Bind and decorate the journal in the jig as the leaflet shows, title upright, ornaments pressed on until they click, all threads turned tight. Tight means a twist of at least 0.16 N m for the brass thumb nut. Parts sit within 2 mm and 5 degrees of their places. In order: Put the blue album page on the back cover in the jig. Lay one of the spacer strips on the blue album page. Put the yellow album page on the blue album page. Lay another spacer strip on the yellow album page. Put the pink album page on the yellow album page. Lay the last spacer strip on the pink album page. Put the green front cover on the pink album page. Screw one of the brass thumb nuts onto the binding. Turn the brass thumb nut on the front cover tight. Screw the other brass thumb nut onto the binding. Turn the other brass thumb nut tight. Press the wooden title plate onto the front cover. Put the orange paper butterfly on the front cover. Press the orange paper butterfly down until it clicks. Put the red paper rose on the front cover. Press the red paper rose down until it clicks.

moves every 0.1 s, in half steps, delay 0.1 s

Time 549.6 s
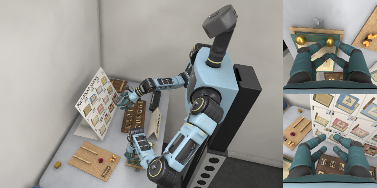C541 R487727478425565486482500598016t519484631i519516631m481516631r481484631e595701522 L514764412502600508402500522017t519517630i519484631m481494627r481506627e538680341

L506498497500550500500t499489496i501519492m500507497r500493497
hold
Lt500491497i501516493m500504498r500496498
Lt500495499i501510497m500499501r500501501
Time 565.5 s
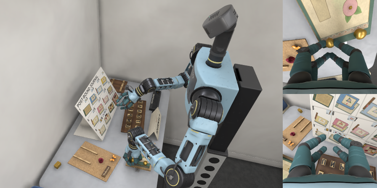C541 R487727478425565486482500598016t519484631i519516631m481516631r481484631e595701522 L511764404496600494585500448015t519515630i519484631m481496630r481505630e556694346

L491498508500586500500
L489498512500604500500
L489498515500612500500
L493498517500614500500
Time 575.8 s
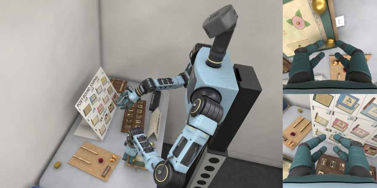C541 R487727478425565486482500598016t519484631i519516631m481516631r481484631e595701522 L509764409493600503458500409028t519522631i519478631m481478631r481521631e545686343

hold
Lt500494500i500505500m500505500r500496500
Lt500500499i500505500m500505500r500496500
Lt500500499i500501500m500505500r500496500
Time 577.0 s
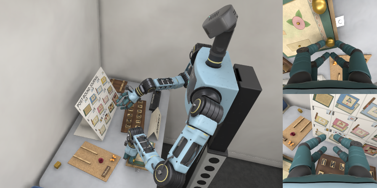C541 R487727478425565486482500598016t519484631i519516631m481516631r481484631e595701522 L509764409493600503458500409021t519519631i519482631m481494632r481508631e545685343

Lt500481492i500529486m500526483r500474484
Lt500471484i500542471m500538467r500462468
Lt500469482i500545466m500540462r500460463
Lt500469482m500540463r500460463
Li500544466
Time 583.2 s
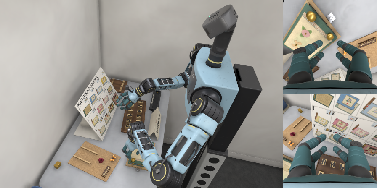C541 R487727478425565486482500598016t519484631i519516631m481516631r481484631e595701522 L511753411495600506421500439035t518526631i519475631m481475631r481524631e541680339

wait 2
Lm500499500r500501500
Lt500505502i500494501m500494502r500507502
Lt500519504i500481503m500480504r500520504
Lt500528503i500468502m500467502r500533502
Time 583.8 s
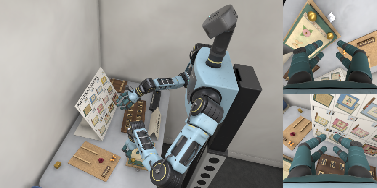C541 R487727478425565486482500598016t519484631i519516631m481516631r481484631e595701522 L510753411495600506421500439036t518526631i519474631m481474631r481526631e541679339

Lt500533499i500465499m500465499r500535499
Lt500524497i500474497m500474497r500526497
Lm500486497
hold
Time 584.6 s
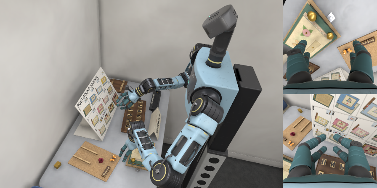C541 R487727478425565486482500598016t519484631i519516631m481516631r481484631e595701522 L510753411495600506421500439109t518563632i519437631m481437632r481563632e541679339

L494502494507480516500t500489500i500512500m500511500r500489500
L490504490510472522500t500488499i500512500m500512500r500489500
L488504489514466529500t500488494i500512497m500512497r500488497
L485506487516462532500t500488488i500511491m500511492r500489493
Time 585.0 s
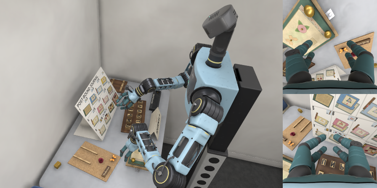C541 R487727478425565486482500598016t519484631i519516631m481516631r481484631e595701522 L508753410485598510429496430080t518547631i519451631m481451631r481550631e543679337

L483506486520458534500t500483483i500515485m500514486r500487486
L481506485521456532500t500486485i500515483m500516483r500484483
L479508484524454530500t500489489i500513486m500513486r500487485
L478508483528452527500t500492494i500509490m500510489r500490489
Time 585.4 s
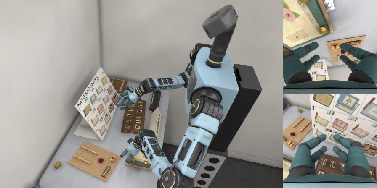C541 R487727478425565486482500598016t519484631i519516631m481516631r481484631e595701522 L505754407463592514450493414044t518528613i519468617m481468617r481532618e550679333

L474508481530448524500t500497498i500508495m500508494r500492494
L472508480535446520500t500497499i500503497m500502497r500497497e531508494
L471510479536444514500i500503499m500503499r500497499e526508499
L467510477539442508500t500497499i500501499m500502499r500498499
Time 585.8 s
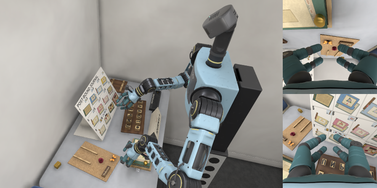C541 R487727478425565486482500598016t519484631i519516631m481516631r481484631e595701522 L499756404447583516480506402031t518523609i519476609m481476609r481524610e556680331

L463510476539440499500t500495498i500506497m500506497r500494497
L463510476539438492500t500499500i500501500m500501500r500498500
L463510476537440484500
L464508479533440478500t500502501m500499501
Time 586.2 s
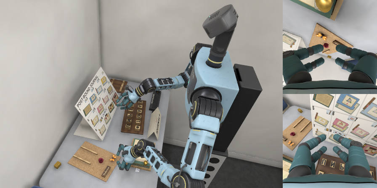C541 R487727478425565486482500598016t519484631i519516631m481516631r481484631e595701522 L493758400442580515515529405025t518520608i519479608m481479608r481521608e559682332

L465506480527444472500
L467506481523448467500t500501500
L469506482518450464500
L469504485515452462500
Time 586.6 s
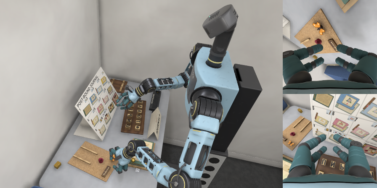C541 R487727478425565486482500598016t519484631i519516631m481516631r481484631e595701522 L486759396452587511551537422027t518522609i519478609m481478609r481522609e558684334

L471504486510454462500
L473502487506458462500
L475502488502460460500
L476504489499462461500
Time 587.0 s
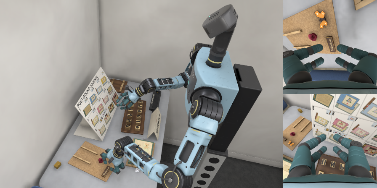C541 R487727478425565486482500598016t519484631i519516631m481516631r481484631e595701522 L481761393471596506577527442028t518522609i519478609m481478609r481522609e552687339

L478506490498464462500
L483512490497466464500
L488520493498474471500
L491526495497480480500
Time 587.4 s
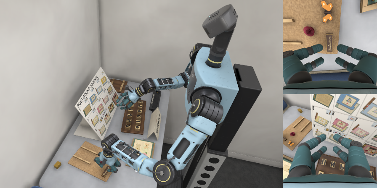C541 R487727478425565486482500598016t519484631i519516631m481516631r481484631e595701522 L478763391493600501592507461028t518522609i519478609m481478609r481522609e544689348

L497528498499490490500
L498524499
L501516498
L502506501500500500500
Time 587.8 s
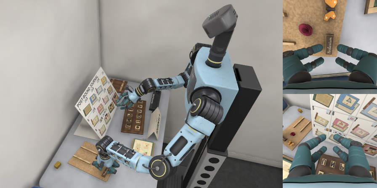C541 R487727478425565486482500598016t519484631i519516631m481516631r481484631e595701522 L477767391500600501594500466028t518522609i519478609m481478609r481522609e541690354

hold
L502498501
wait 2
L502504501499502502500
L502512501499504502500
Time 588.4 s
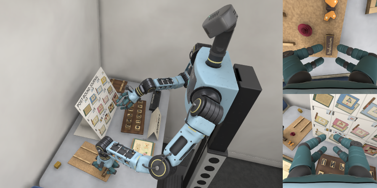C541 R487727478425565486482500598016t519484631i519516631m481516631r481484631e595701522 L477768391500600501594500466028t518522609i519478609m481478609r481522609e540690354

L501520503499508502500
L500526504500510500500
L501528503
L501526503500504500500
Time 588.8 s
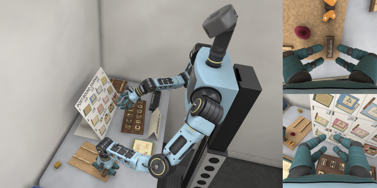C541 R487727478425565486482500598016t519484631i519516631m481516631r481484631e595701522 L477772391500600500593500462028t518522609i519478609m481478609r481522609e540690356

L502520501
L502514501
hold
hold
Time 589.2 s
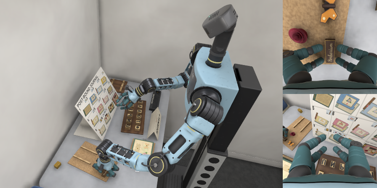C541 R487727478425565486482500598016t519484631i519516631m481516631r481484631e595701522 L477776392500600500592500461028t518522609i519478609m481478609r481522609e540691358

hold
Lt500495500i500505500m500505500r500495500
hold
Lt500495500i500505500m500505500r500495500
Lt500495500i500505500m500505500r500495500
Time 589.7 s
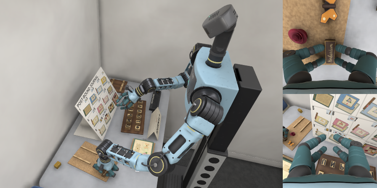C541 R487727478425565486482500598016t519484631i519516631m481516631r481484631e595701522 L477776392500600500592500461020t518518609i519482609m481482609r481518609e540691358

Lt500495500i500505500m500500501r500499500
Lt500499499i500502498m500502498r500498498
Lt500499498i500504497m500504497r500496497
hold
Li500503498
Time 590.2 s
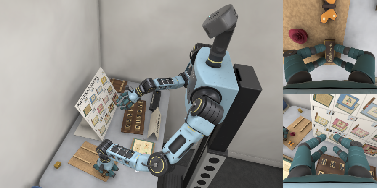C541 R487727478425565486482500598016t519484631i519516631m481516631r481484631e595701522 L477775392500600500592500461016t518516609i519484609m481484608r481516609e540691358

Lm500502499r500498499
Lt500498500i500502500m500502500r500497500
Li500503499m500503499r500497499
Lr500496499
Lt500497499i500504498m500504498r500495498
hold
L503496499
L503490499
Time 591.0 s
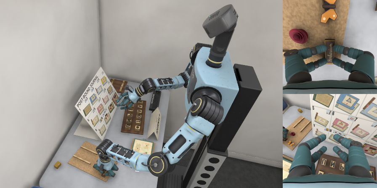C541 R487727478425565486482500598016t519484631i519516631m481516631r481484631e595701522 L477775392500600500592500461012t518514608i519486608m481486608r481514608e539691358

L502476501m500505498
L502464501
L509452505501498505500
L520444514505498512500
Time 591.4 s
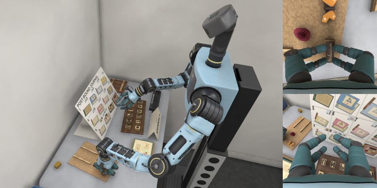C541 R487727478425565486482500598016t519484631i519516631m481516631r481484631e595701522 L477771392500600500592500461011t518514608i519486608m481486608r481514608e540691356

L542438531508494523500
L562436549513492530500
L583440568517488535500
L599450581516484532500
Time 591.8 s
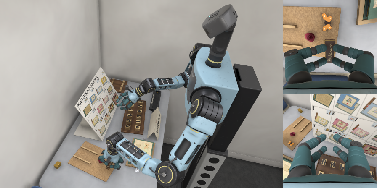C541 R487727478425565486482500598016t519484631i519516631m481516631r481484631e595701522 L484761397486599505592515465011t518514608i519486608m481486608r481514608e547690348

L609464592511482520500e560518492
L610480597507482504500
L606498597499482486500
L598516590494484471500
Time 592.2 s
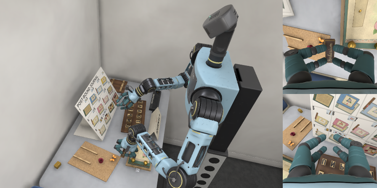C541 R488727478425565486482500598016t519484631i519516631m481516631r481484631e595701522 L502755413475596509593527476011t518514608i519486608m481486608r481514608e558693345

L584530578490486462500
L567540564489490464500
L545542542493492473500
L527542522496496484500
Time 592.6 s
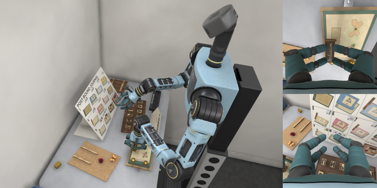C541 R487727478425565486482500598016t519484631i519516631m481516631r481484631e595701522 L516761426494600501598506483011t518514608i519486608m481486608r481514608e559700359

L514532508498498492500
L505522503
L502510501
hold
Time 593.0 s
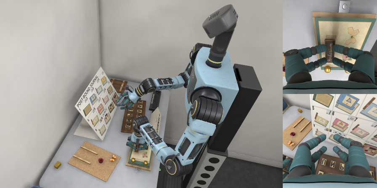C541 R487727478425565486482500598016t519484631i519516631m481516631r481484631e595701522 L518766428500600500599500484011t518514608i519486608m481486608r481514608e559702364

hold
L501500498
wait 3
L503500499
L504502500500502500500
L506504501
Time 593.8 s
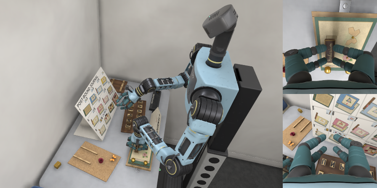C541 R487727478425565486482500598016t519484631i519516631m481516631r481484631e595701522 L518767428500600500599500484011t518514608i519486608m481486608r481514608e559702364

L506504501
hold
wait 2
L502500501
L503500502498502499500
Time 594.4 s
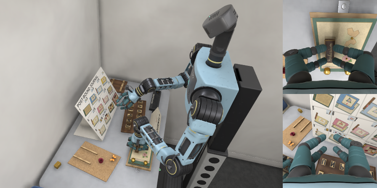C541 R487727478425565486482500598016t519484631i519516631m481516631r481484631e595701522 L519767428500600500599500483011t518514608i519486608m481486608r481514608e559702364

hold
L502500501
L501502498
L501504498t500498499m500505496r500495496
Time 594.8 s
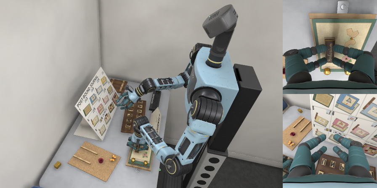C541 R487727478425565486482500598016t519484631i519516631m481516631r481484631e595701522 L519767428500600499598500482011t518514608i519486608m481486608r481514608e559702365

L503504499
L503504499
L502506501
hold
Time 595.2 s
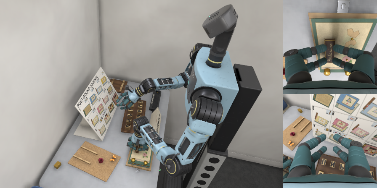C541 R487727478425565486482500598016t519484631i519516631m481516631r481484631e595701522 L519768428500600499598500482011t519514608i519486608m481486608r481514608e559702365

L502504501
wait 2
L503504499
L501506498
L501508498
L501512498
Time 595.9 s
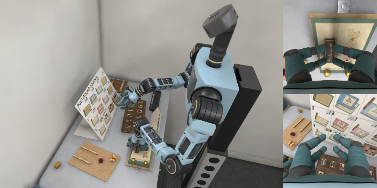C541 R487727478425565486482500598016t519484631i519516631m481516631r481484631e595701522 L519769428500600499598500482011t518514608i519486608m481486608r481514608e559702365

L503516499
L503520499
L503522499m500504498r500495498
L503524499
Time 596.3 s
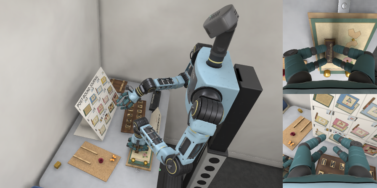C541 R488727478425565486482500598016t519484631i519516631m481516631r481484631e595701522 L519769428500600500598500482012t518514607i519486607m481486607r481514607e559702365

hold
L503524499
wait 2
L500520500t500499501i500502500m500502500r500498500
L500516500t500500501i500500501m500500501r500500501
L500510500t500502500i500498500m500498500r500502500
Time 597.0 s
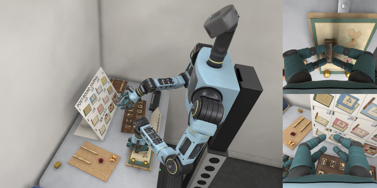C541 R488727478425565486482500598016t519484631i519516631m481516631r481484631e595701522 L519769428500600500598500482012t518514606i519485606m481485606r481513606e559702365

L503502499t500505500i500495500m500495500r500505500
L503500499t500508501i500492501m500492501r500508501
L503496499t500509502i500491502m500493502r500510502
L502488501t500505501i500495502r500506502
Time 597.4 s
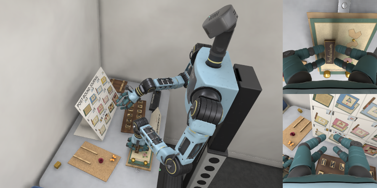C541 R487727478425565486482500598016t519484631i519516631m481516631r481484631e595701522 L519770428500600499598500482023t518520607i519480606m481480607r481519607e559702365

L503484499t500502501i500498502m500498502
L501486498t500500501
L501488498r500500501
hold
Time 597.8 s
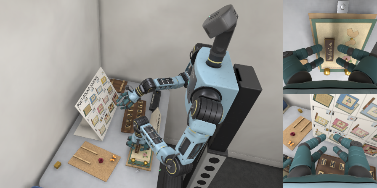C541 R488727478425565486482500598016t519484631i519516631m481516631r481484631e595701522 L519767428500600499598500482030t518523609i519477608m481477609r481523608e559702365

hold
hold
L502488501
L500476500
L500458500
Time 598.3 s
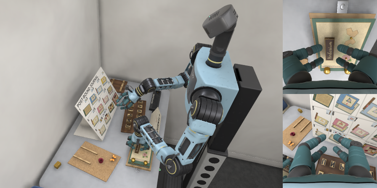C541 R487727478425565486482500598016t519484631i519516631m481516631r481484631e595701522 L519766428500600499598500482029t518523609i519477609m481477609r481523609e559702364

L501448498
L503450499
L503460499
L502476501
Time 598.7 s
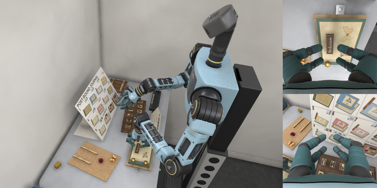C541 R487727478425565486482500598016t519484631i519516631m481516631r481484631e595701522 L519759428500600499598500482029t518523609i519477609m481477609r481523609e559701363

hold
hold
hold
Lt500501501i500500501m500499501
